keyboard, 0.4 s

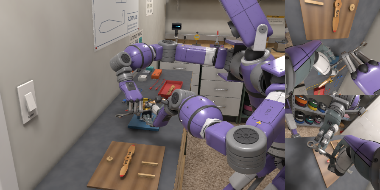R -28 443 965, -2 100 3, 48 4 -88, 2, tips 18 34 107, 19 57 108, 7 44 66, -10 42 58. L 24 434 978, -51 5 86, 7 -99 9, 30, tips 15 -24 125, 24 -69 126, 6 -69 125, -10 -40 66. Base. Camera 583, 0 35 94, 100 -1 0

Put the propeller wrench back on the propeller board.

R> x1 index -1 1 1 L> d24 s61 i1 l1
